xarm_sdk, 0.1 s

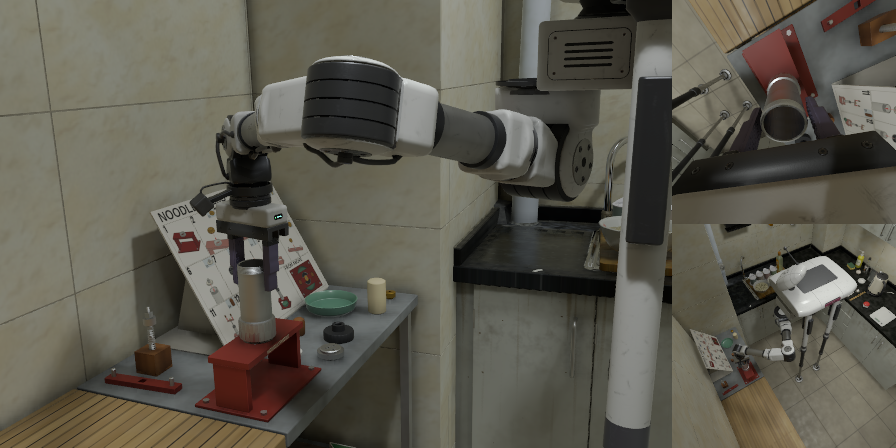R 660 86 187, 1 1 -100, 98 -22 1, 57. Base. Camera 126 920 501, 41 -88 -23, -91 -42 -4
arm.set_servo_cartesian([659.9, 85.8, 187.4, 179.6, -0.5, 77.5])
arm.set_gripper_position(444)
base.move(0.0, 0.0, 0.0)

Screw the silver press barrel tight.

arm.set_servo_cartesian([659.9, 85.9, 187.4, 179.4, 0.2, 106.0])
